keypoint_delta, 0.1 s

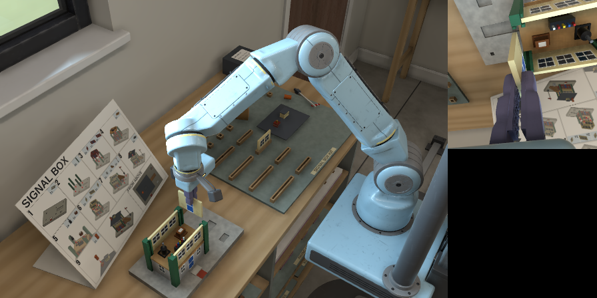R -84 859 754, 0 100 0, -57 0 -82, 4. Base. Camera 1062, 0 68 73, 100 0 0

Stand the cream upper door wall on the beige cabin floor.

R499504497497501495502501503 B500500500
